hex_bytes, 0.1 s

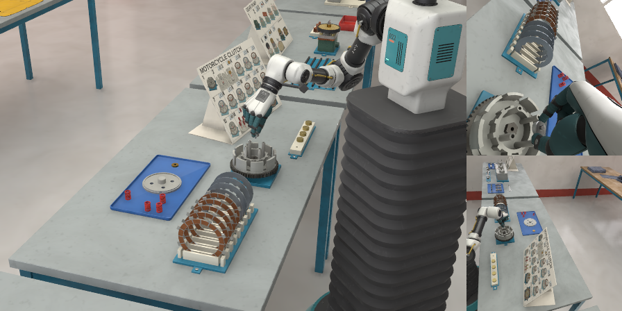R 82 900 1869, -18 98 6, -52 -4 -86, 9, tips 15 29 124, 16 61 125, 7 45 63, -10 43 56, -22 42 51. Base. Camera 1054, 0 47 88, 100 -1 0

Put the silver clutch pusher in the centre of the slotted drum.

80D8138217DF812748FFF800800800800800800800800800800800800800800800800800800
